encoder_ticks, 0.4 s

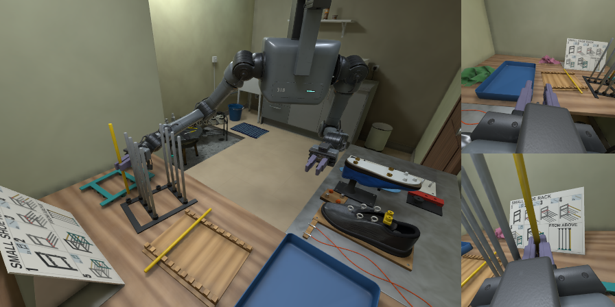R joints -29 31 39 89 -10 16 39, 419 -704 184, 96 -28 1, -28 -96 1, 10. L joints -19 3 -16 128 -24 -26 0, 447 7 230, 78 -61 -14, -62 -78 -9, 26. Torso joints 482. Base. Camera 1069 -276 644, -86 -1 -51, -3 100 3
1724,2406,2496,3059,1936,2225,2490,10,1833,2081,1868,3501,1778,1748,2050,26,482,0,0,2048

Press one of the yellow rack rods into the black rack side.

1756,2417,2472,3023,1938,2228,2482,0,1833,2081,1868,3501,1777,1749,2051,26,482,0,0,2048
